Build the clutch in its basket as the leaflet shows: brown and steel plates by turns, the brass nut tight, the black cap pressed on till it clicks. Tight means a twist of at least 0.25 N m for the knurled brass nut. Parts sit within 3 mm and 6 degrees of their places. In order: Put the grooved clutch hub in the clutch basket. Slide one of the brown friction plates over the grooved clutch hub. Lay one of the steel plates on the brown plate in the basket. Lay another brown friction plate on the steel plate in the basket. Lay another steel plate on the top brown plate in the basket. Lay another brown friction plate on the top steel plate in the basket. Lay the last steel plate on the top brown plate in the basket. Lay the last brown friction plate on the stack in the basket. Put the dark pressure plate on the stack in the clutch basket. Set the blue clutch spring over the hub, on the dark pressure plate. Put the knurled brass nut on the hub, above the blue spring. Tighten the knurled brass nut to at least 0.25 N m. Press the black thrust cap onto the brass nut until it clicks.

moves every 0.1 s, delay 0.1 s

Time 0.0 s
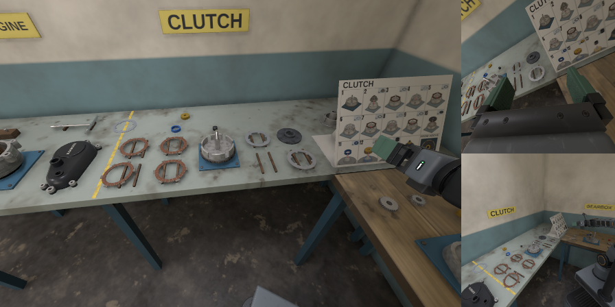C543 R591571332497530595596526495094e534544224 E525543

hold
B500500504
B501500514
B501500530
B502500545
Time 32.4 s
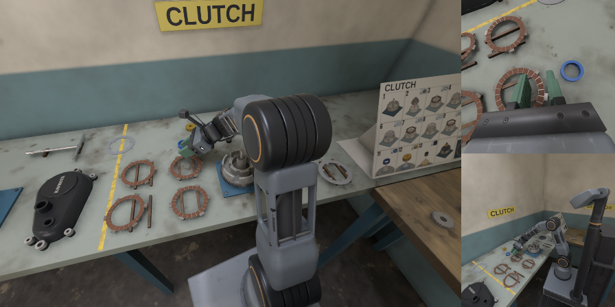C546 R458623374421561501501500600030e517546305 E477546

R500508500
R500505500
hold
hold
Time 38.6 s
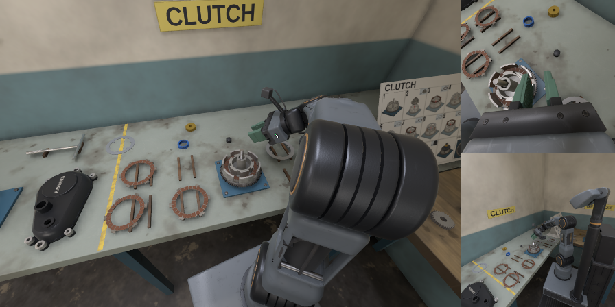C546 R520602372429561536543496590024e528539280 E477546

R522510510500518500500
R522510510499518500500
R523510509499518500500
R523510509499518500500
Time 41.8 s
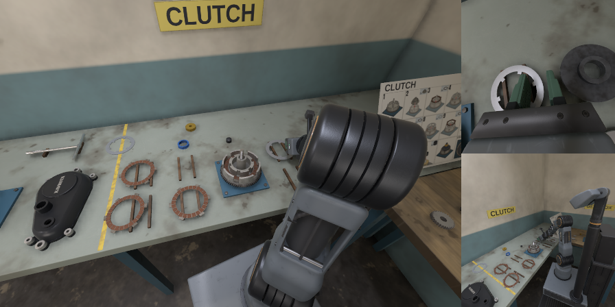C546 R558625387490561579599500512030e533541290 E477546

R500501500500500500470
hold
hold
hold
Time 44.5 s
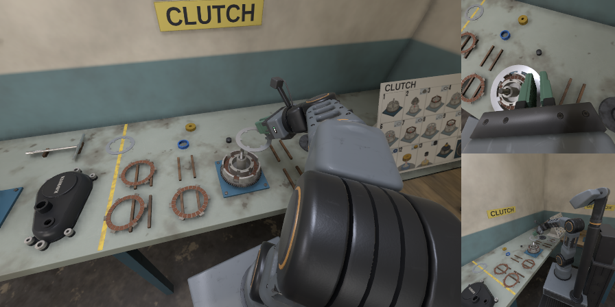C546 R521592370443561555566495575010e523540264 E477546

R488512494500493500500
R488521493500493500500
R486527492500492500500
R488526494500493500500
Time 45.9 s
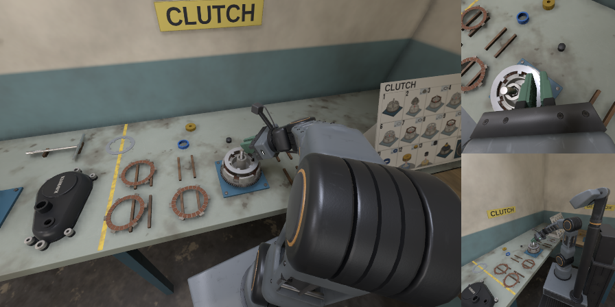C546 R512608365434561545552493585010e525539270 E477546

R501506499
R501506499
R500505500
R500503500
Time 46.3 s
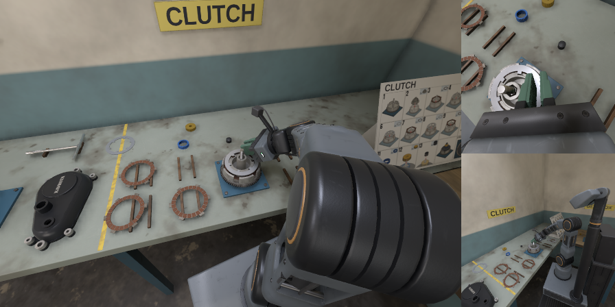C546 R512610365435561545552493585010e525539270 E477546

R500502500
hold
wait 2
R500500500500500500512
hold
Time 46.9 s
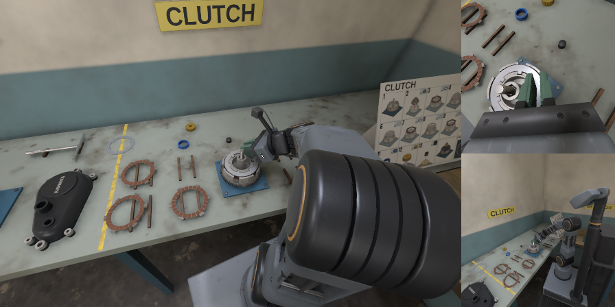C546 R512611365435561545552493585010e525539271 E477546

hold
hold
hold
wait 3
R500490500
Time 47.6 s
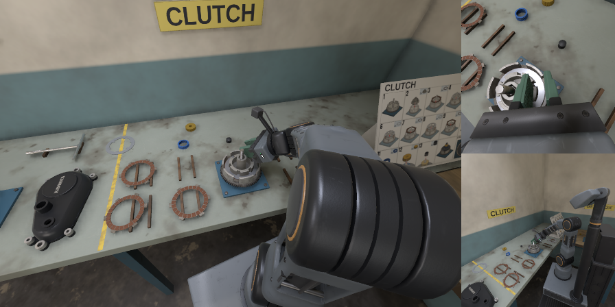C546 R512611365435561545552493585022e525539271 E477546

R500479500
R498469500
R496465500500500500507
R491470498500498500500
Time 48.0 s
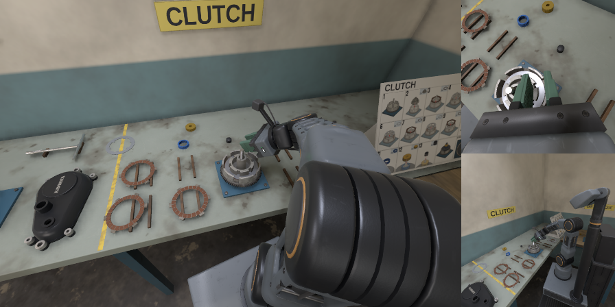C546 R511601365435561545552493585022e523540265 E477546

R484480496500497500500
R473493494500495500500
R463501492500494501500
R456509490499492501500
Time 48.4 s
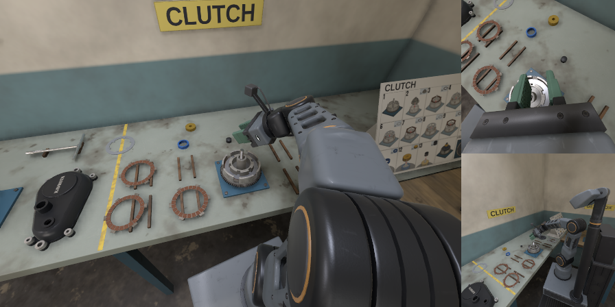C546 R502594363432561542548493588029e525541261 E477546

R452513488499491501500
R450514488499491501500
R449515487499491501500
R449515487499490501500
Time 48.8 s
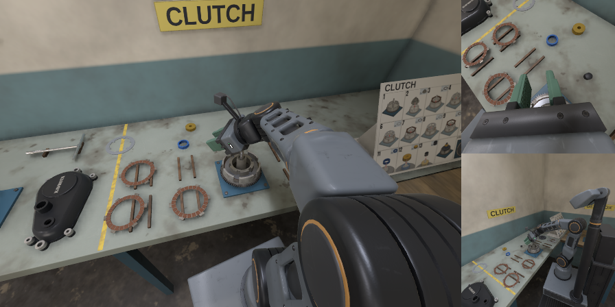C546 R482600358427561532536495593029e528540264 E477546

R449515488499490501500
R449515488499491501500
R449515488499491501500
R450515488500490501500
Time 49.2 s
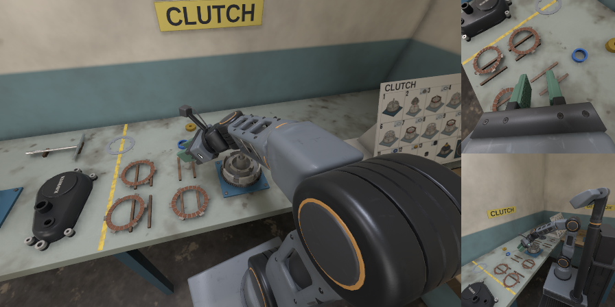C546 R459606353423560520523497597029e527539273 E477546

R450515488499490501500
R449515488499491501500
R450515488499491501500
R454514489499491501500
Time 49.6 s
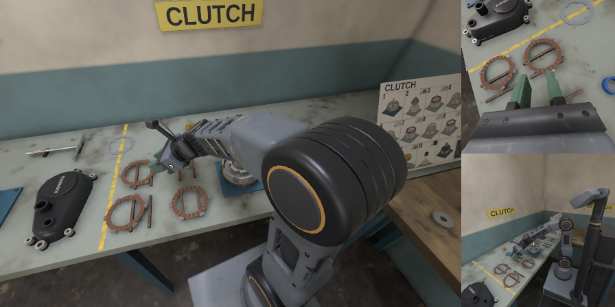C546 R438612347420560509510498600029e519540285 E477546

R459512490499492501500
R468511493499494501500
R477510495500496501500
R488508498
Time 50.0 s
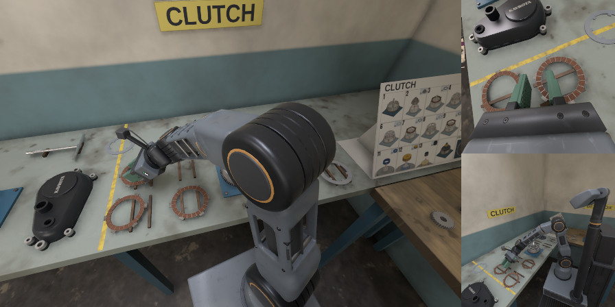C546 R422617343419559499499500600029e511543292 E477546

R495506499
hold
R500502500
R500501500
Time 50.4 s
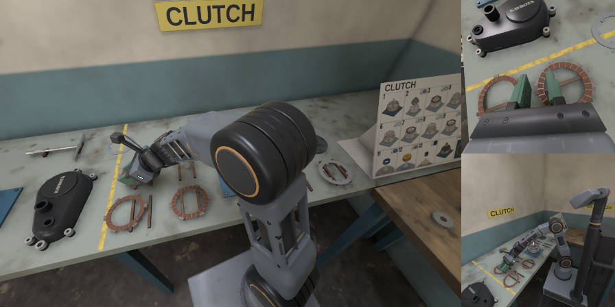C546 R419619343419559499498499600029e509543293 E477546

hold
hold
R500506499
R499512499499499500500
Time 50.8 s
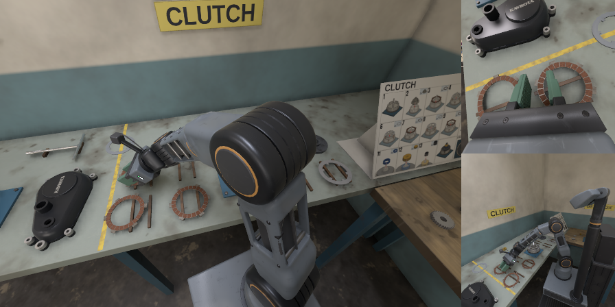C546 R419620343419559499498499600029e509543293 E477546

R499514499
R500511500500500500500
R500508500
R500505500
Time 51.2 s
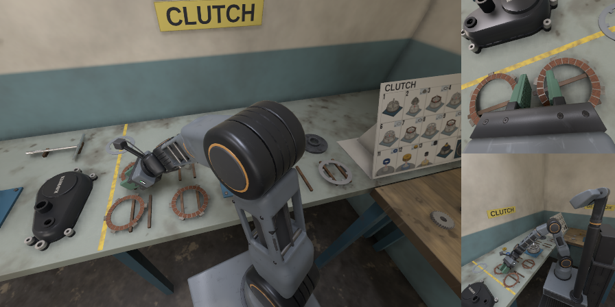C546 R419625343419559498498500600029e507544295 E477546

hold
hold
hold
R500502500500500500470
hold
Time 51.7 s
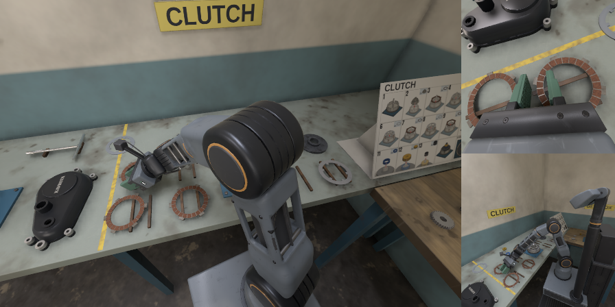C546 R419625343419558499498499600029e507544295 E477546

hold
R500502499499500499500
hold
hold
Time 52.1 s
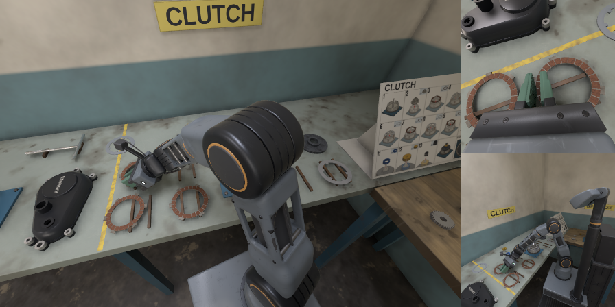C546 R419625343419559499498499600010e507544295 E477546

hold
hold
R502493499
R507484500
R520477500
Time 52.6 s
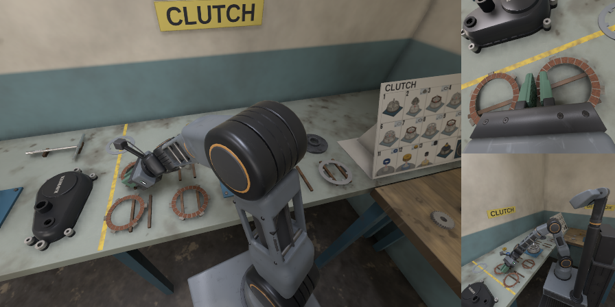C546 R420622343419559498498500600010e509543294 E477546

R533476500499500500500
R543477500498501500500
R548479501
R550480500
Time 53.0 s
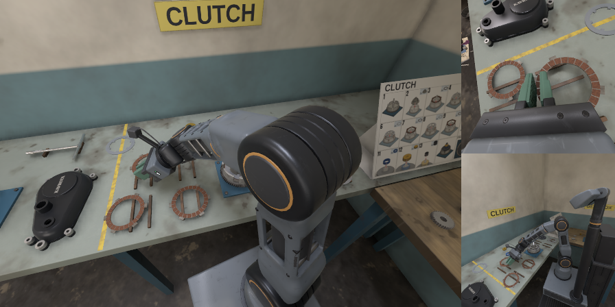C546 R437613343419559498499501600010e520540284 E477546

R551480500499500500500
R551480500498501500500
R551481500
R550481499499500500500
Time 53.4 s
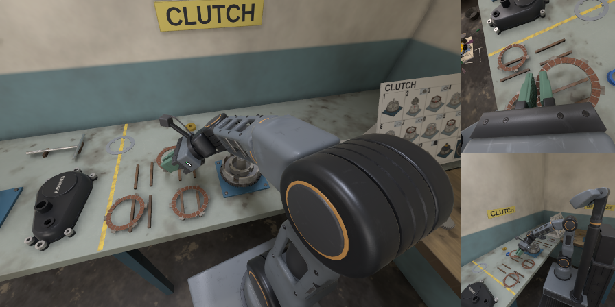C546 R459604343419558498500503600010e528539272 E477546

R550480500499500500500
R549481500498500499500
R547482500
R541485501499500500500
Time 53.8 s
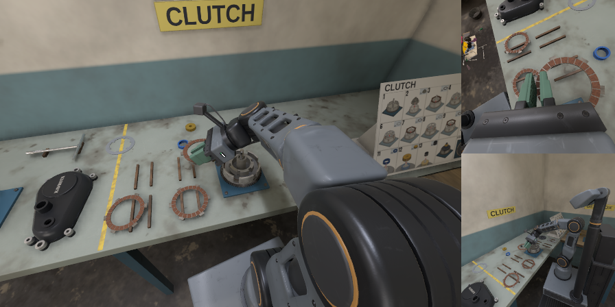C546 R480596342419559497500505600010e527540263 E477546

R535488501499501500500
R531494500
R530498500499500500500
R525504501
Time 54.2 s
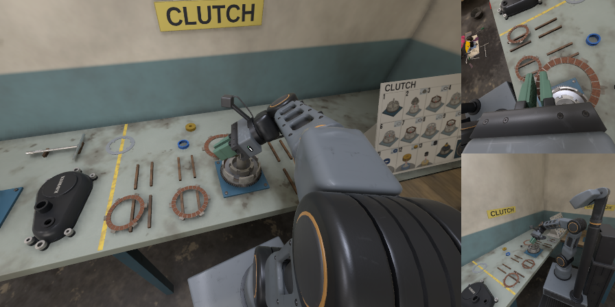C546 R494593342419559497501506600010e525540263 E477546

R519510501
R517520500
R517527500
R514527500
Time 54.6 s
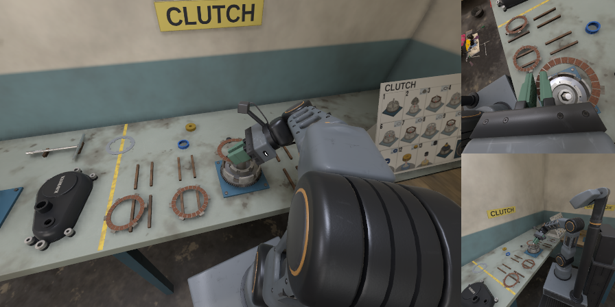C546 R502601342419558497501506600010e524540267 E477546

R510522500
R505515500
R502508500
R500504500
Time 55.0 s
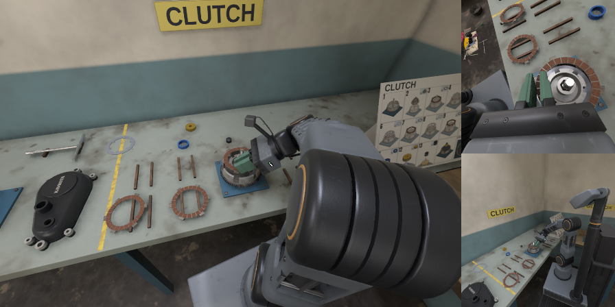C546 R505607342419559497501506600010e525539271 E477546

R500502500
hold
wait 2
R501503500
R501506500500501500500
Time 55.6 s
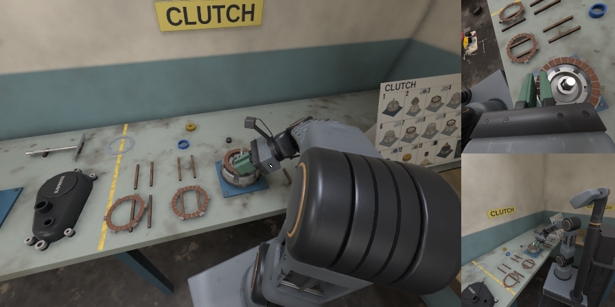C546 R505608342419559497501506600010e525539272 E477546

R500507500
R500505500
R500503500
R500502500
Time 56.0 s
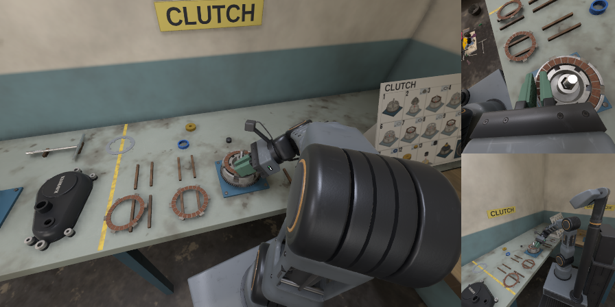C546 R505611342419559498502506600010e525539273 E477546

R500501500
hold
hold
R500500500500500500513
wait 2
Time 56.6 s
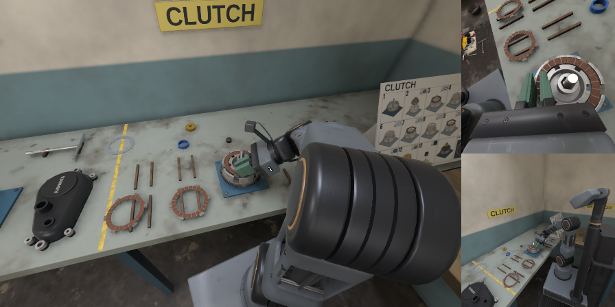C546 R505611342419559498502506600010e525539273 E477546

hold
hold
hold
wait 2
R500489500
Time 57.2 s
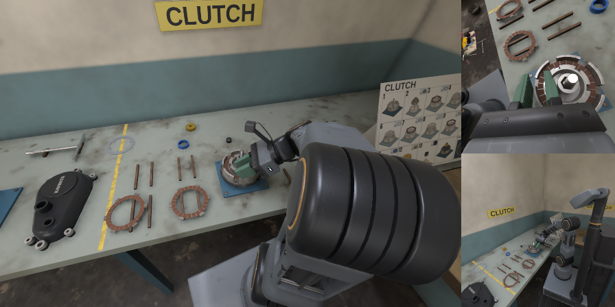C546 R505611342419559498502506600023e525539273 E477546

R500478501
R498470502
R493468504
R485475507500501500500
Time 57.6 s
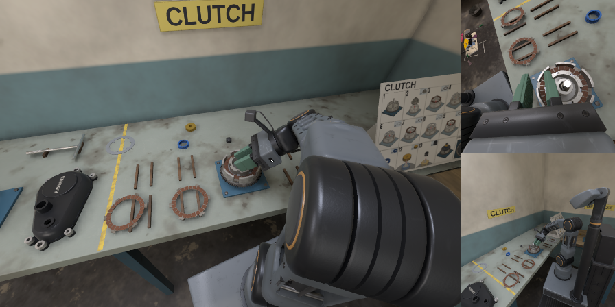C546 R504600343419559498502506600023e524540268 E477546

R477486512500501501507
R467497518501502501500
R459505523501503501500
R453509525501503501500
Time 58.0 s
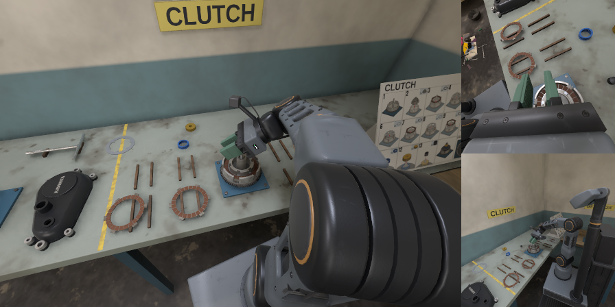C546 R491597350419558500505506600030e526539270 E477546

R452510526501503501500
R451511526501503501500
R452512526501503501500
R452512527502503501500
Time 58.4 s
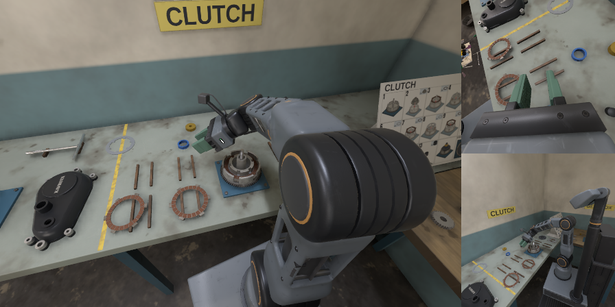C546 R470601361418557504508505600030e525540282 E477546

R452512527502503501500
R451512526501503501500
R451512526501503500500
R452512526501504500500
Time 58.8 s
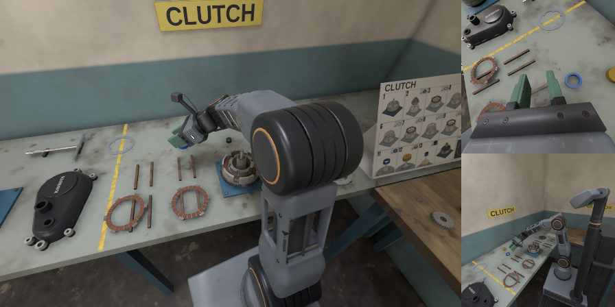C546 R449606372418557508512504599030e518543296 E477546

R452512527502504501500
R452512527502503501500
R452512527501503501500
R452512527501503501500
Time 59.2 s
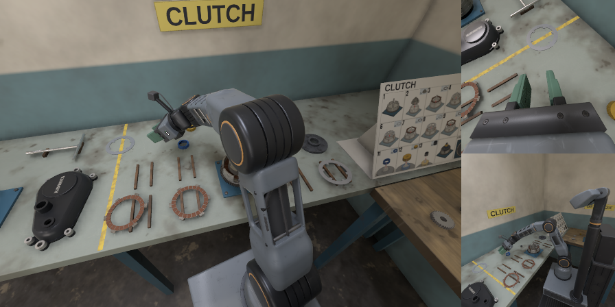C546 R428611383418556512516502599030e507549309 E477546

R451513527502503501500
R451513526502503501500
R452512526501503501500
R455511525501503501500
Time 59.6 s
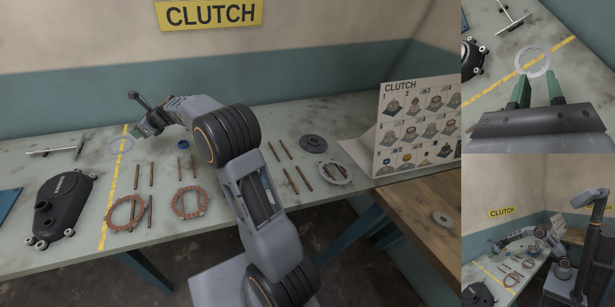C546 R407616394418555516520501598030e495562320 E477546

R460511523501503501500
R468510518501503500500
R478509513501502500500
R488507508
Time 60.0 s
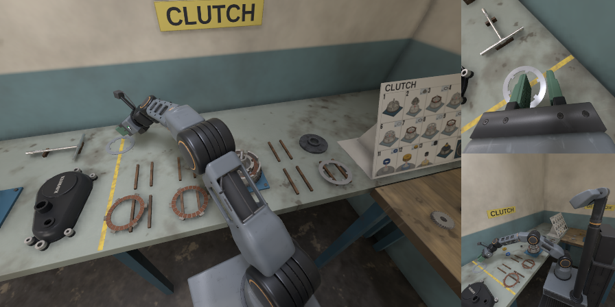C546 R393620402418555519523500597030e485575327 E477546

R495507505
hold
R500502500
hold
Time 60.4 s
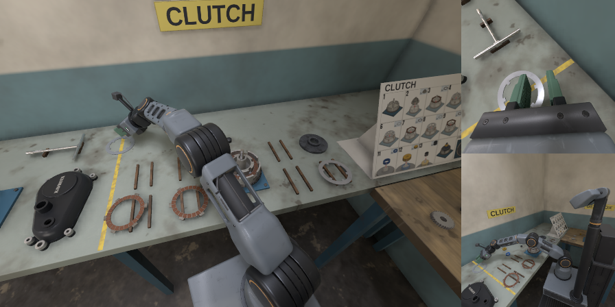C546 R392621403418554519523500597030e484577328 E477546

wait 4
R500500501
hold
hold
R501500500
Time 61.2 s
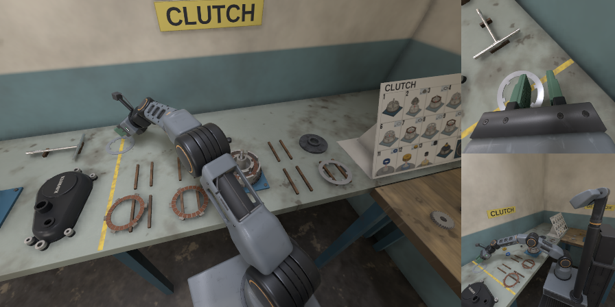C546 R392622403418554519523500597030e484577328 E477546

hold
R500501500
R500505499
R501510499
R501512499
